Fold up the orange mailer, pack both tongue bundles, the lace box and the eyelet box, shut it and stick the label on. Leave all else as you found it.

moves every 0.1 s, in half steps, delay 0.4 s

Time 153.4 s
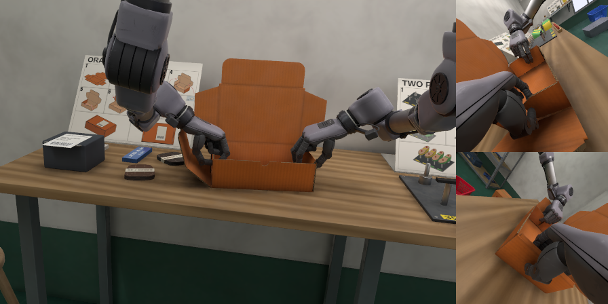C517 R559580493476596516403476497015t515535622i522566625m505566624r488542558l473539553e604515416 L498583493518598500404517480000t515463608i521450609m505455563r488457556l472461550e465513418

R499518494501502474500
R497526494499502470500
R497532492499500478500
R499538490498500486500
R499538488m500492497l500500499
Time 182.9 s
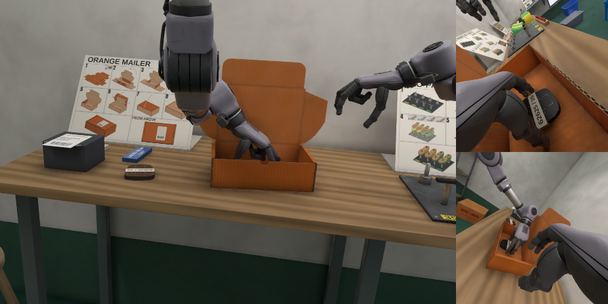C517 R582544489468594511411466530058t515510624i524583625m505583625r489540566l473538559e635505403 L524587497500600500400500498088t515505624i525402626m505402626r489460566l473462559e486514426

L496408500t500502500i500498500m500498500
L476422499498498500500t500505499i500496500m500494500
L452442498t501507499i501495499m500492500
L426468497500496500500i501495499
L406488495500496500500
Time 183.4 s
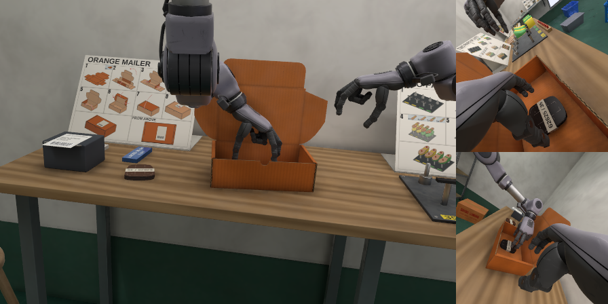C517 R582544489468594511411466530058t515510624i524583625m505583625r489540566l473538559e635505403 L524571497500600501400500498089t515505624i525401626m505401626r489460566l473462559e486515422

L396500494498496500500
L396500496500496500500
L394500496500494502500
L394504494500494502500
L398508494500496500500
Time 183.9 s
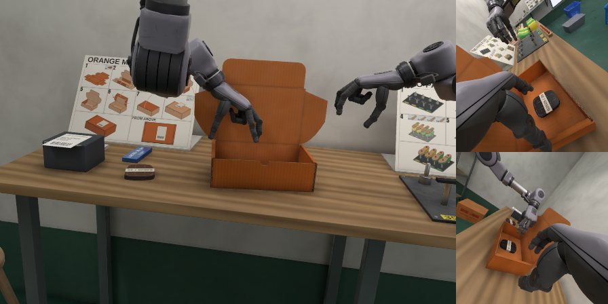C517 R582544489468594511411466530058t515510624i524583625m505583625r489540566l473538559e635505403 L504563496500600500400500495096t515512623i526396625m505394626r489460566l473462559e469514421

L398514494500494500500
L402524495500494500500
L404534493500494502500
L406538493500494502500
L410536494500492502500
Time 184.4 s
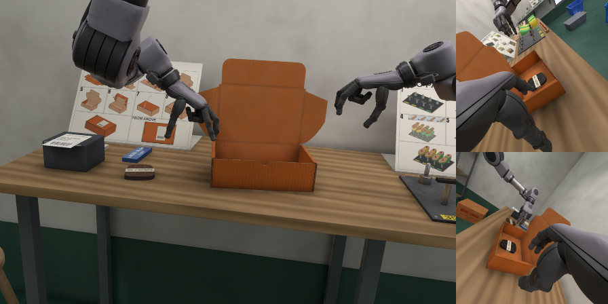C517 R582544489468594511411466530058t515510624i524583625m505583625r489540566l473538559e635505403 L476564495500600500401500490096t515512623i526396625m505394626r489460566l473462559e448507419

L426530495
L446524496502496500500
L472512497
L490504499
hold
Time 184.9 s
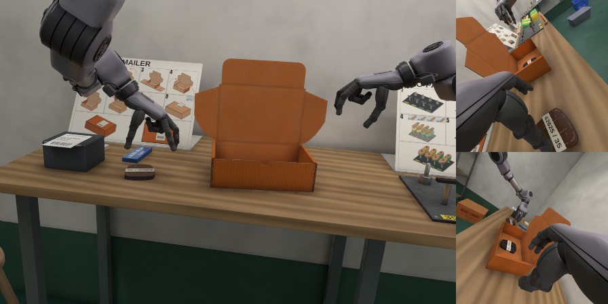C517 R582544489468594511411466530058t515510624i524583625m505583625r489540566l473538559e635505403 L452573494500600499401500484096t515512623i526396625m505394626r489460566l473462559e438502420

hold
hold
hold
hold
L502500500
hold
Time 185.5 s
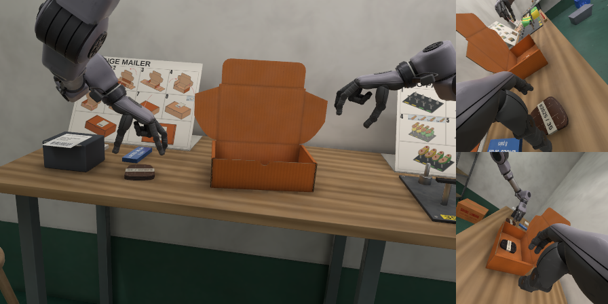C517 R582544489468594511411466530058t515510624i524583625m505583625r489540566l473538559e635505403 L449575494500600500401500483096t515512623i526396625m505394626r489460566l473462559e437501421

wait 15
L502520498500496500500
L502538498500492500500
L504546498500492500500
L502542500500494500500
L500540502
L500534500500498502500
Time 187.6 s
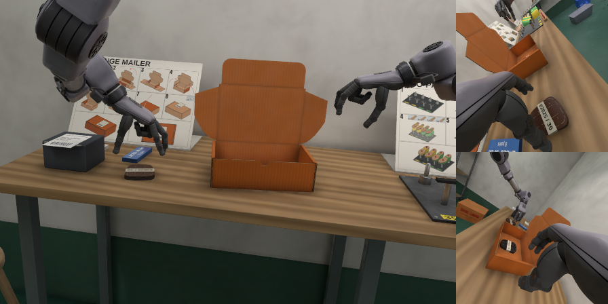C517 R582544489468594511411466530058t515510624i524583625m505583625r489540566l473538559e635505403 L449578493500600500402500481096t515512623i526396625m505394626r489460566l473462559e439502421

L500520500
hold
hold
Lt500494502i500502501m500502500
Lt500490502i500505501m500505500
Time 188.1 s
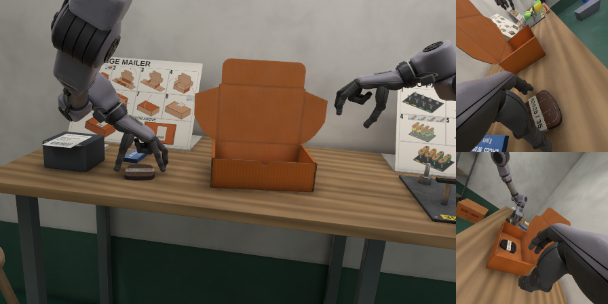C517 R582544489468594511411466530058t515510624i524583625m505583625r489540566l473538559e635505403 L449588493500600500403500477096t515512623i526396625m505394626r489460566l473462559e442504425

Lt500488501i499508500m500509500
Lt500489500i499509500m500510500
Lt499491499i499510499m500511499
Lt499497500i500504500m500511500
Lt500496500i500504500m500505500
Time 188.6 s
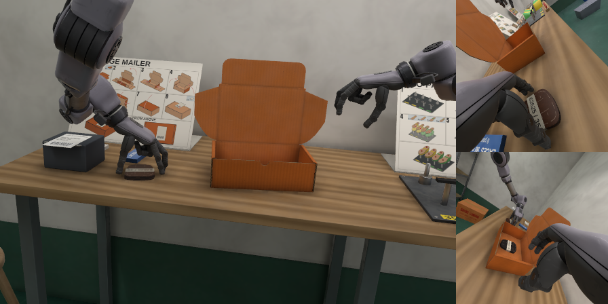C517 R582544489468594511411466530058t515510624i524583625m505583625r489540566l473538559e635505403 L449588493499600500403499477088t516503625i525402626m505398626r489460566l473462559e442504425

Lt500498500i500499500m500505500
Lt500495500i500502500m500501500
Lt500491500i500504500m500503500r500500498l500500498
Lt501487500i500507501m500505500r500500497
Ll500500497
Li500507500m500506499r500500497
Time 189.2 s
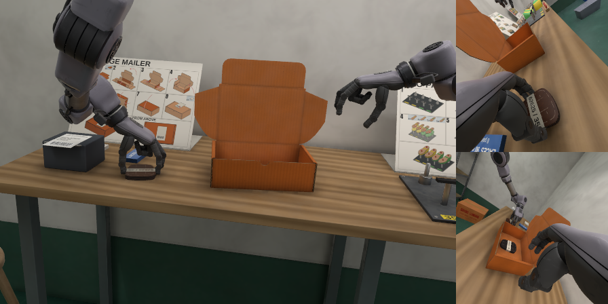C517 R582544489468594511411466530058t515510624i524583625m505583625r489540566l473538559e635505403 L449588493499600500403499477070t515495624i524410625m505411625r489460566l473462559e442504425

Lt501488500r500500497l500500498
Ll500500498
L500494500m500505500r500500497l500500498
L504472500
L510448501r500499497l500499498
L538436504500506498500
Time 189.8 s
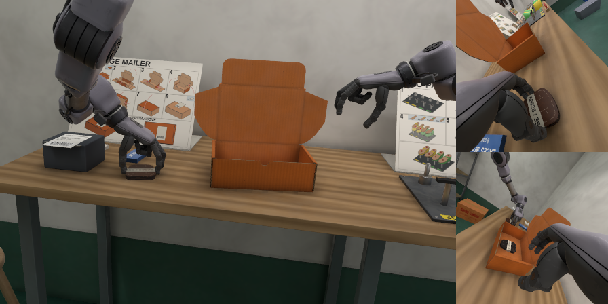C517 R582544489468594511411466530058t515510624i524583625m505583625r489540566l473538559e635505403 L449588493499600500403499477068t515494625i524411625m505412625r489460561l473462555e442504425

L566438506500510498500
L584444508500512500500r500499499l500499498
L590444506498512500500
L590448508498512498500
L592454509500512498500r500499499l500499499
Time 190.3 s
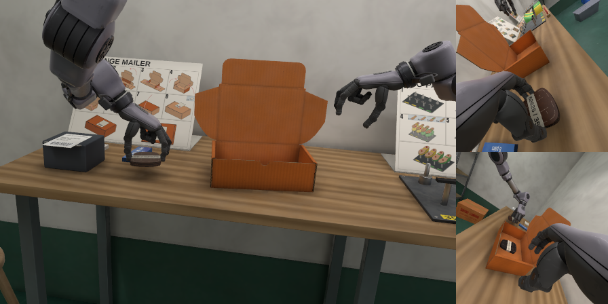C517 R582544489468594511411466530058t515510624i524583625m505583625r489540566l473538559e635505403 L457576494500600500402500481068t515494625i524411625m505412625r488459557l473461553e441504419

L598470507500510500500
L600484506500506500500
L604494506500504498500
L604498504500504498500
L606500504498506498500
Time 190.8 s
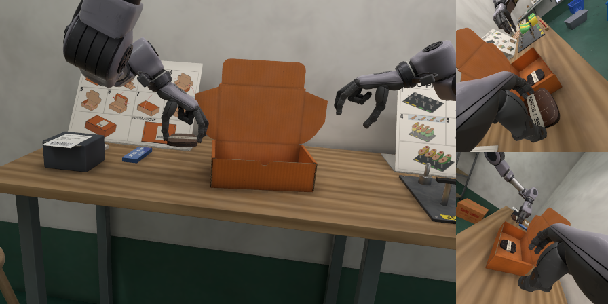C517 R582544489468594511411466530058t515510624i524583625m505583625r489540566l473538559e635505403 L481564495499600500400499491068t515494625i524411625m505412625r488457556l472460551e452509419

L604500504498506500500
L600504506500504500500
L590512504500504500500
L566538504
L538564502500502498500
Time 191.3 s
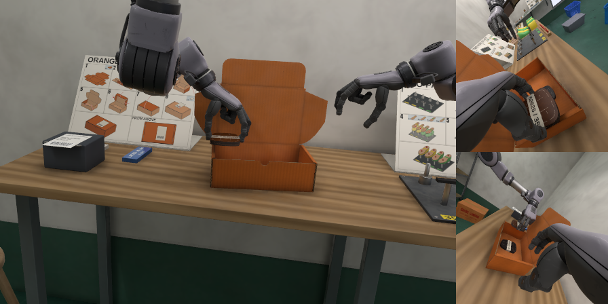C517 R582544489468594511411466530058t515510624i524583625m505583625r489540566l473538559e635505403 L509563496499600500400499496068t515494625i524411625m505412625r488457556l472460551e474514421

L514574500
L504570498
L500556500
L498542500t500490500i500504501m500504500
L498522500t500497500i500501500m500501500
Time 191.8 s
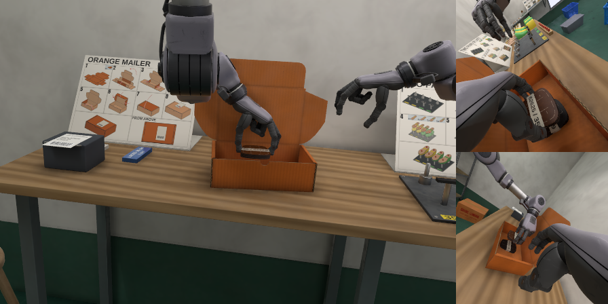C517 R582544489468594511411466530058t515510624i524583625m505583625r489540566l473538559e635505403 L524575496500600499400500498068t515494625i524411625m505412625r488457556l472460551e486515424

L500506500t500501500i500500499m500499500
Li500500499
Lt500501500i500499500m500499500
Lt500501500i500499501m500499500
Lt500503500i500497501m500497500
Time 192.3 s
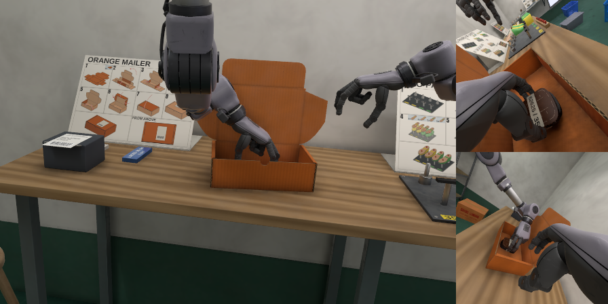C517 R582544489468594511411466530058t515510624i524583625m505583625r489540566l473538559e635505403 L524584496500600500400500498070t515495624i524410625m505411625r488457556l472460551e486514426

Lt500507500i501494500m500494500r500501503l500501502
Lt500508500i501494500m500493500r500501505l501502505
Lr500501505l501502506
Lr500501506l500502505
Lr500501505l500501504
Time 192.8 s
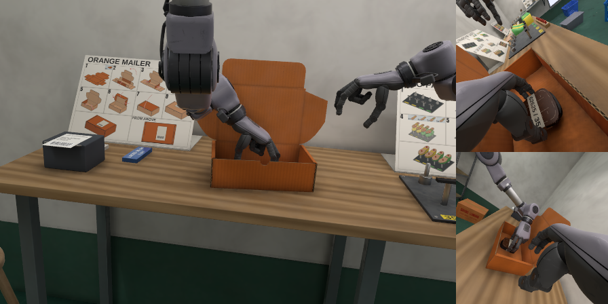C517 R582544489468594511411466530058t515510624i524583625m505583625r489540566l473538559e635505403 L524584496500600500400500498078t514499625i525406626m505407625r488457556l472460551e486514425

Lr500501504
hold
Ll500500501
hold
hold
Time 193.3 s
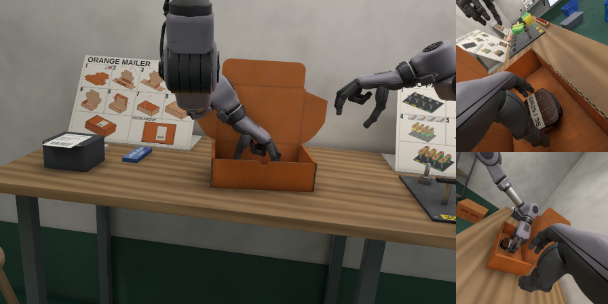C517 R582544489468594511411466530058t515510624i524583625m505583625r489540566l473538559e635505403 L524584496500600500400500498088t514505624i525402625m505402625r489460565l473463559e486514425

L500468500
L498436502
L494412501
L486410498t501499500i500502500m500501500
L458424499t501495500i500505500m500505500
L428446500
L402464499t500496500i500505500m500505500
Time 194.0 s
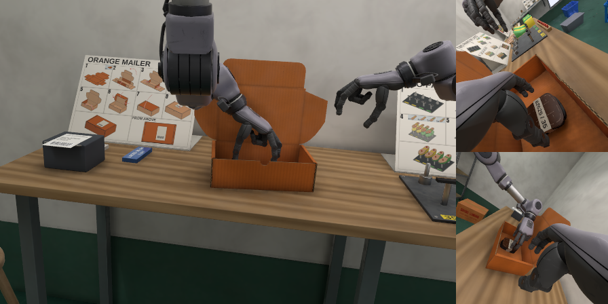C517 R582544489468594511411466530058t515510624i524583625m505583625r489540566l473538559e635505403 L524573497500600500400500498088t514505624i525402625m505402625r489460566l473463560e486515423

L393472500t500498500i500501500m500501500
L389476499t500493501i500504501m500504500r500500498l500500498
L389476499t500499500i500501500m500501500r500500501l500499500
L391478499t500496500i500502500m500502500r500501500
L389476499t500502499i500498499m500499500r500500501l500500501
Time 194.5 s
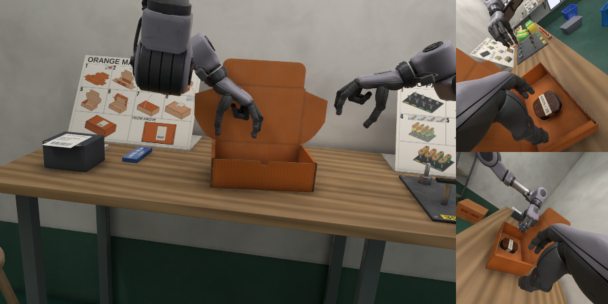C517 R582544489468594511411466530058t515510624i524583625m505583625r489540566l473538559e635505403 L505559497500600500400500498077t515499625i525408625m505408625r489460566l473463560e470514422

L393476500i500499500
L392476497500502502500i500499500
L391476499
L393478500
L391476499
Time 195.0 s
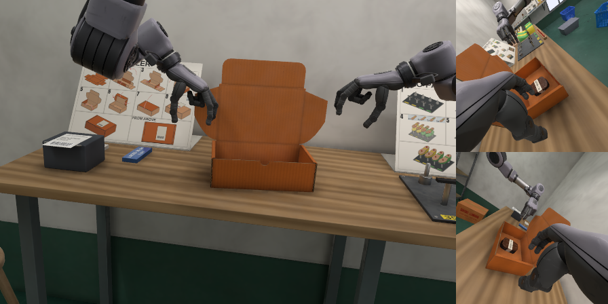C517 R582544489468594511411466530058t515510624i524583625m505583625r489540566l473538559e635505403 L476552497500600500400500498073t515497624i525408625m505409625r489460566l473462559e445506423

L394476498
L403478499
L426484499
L456492499
hold
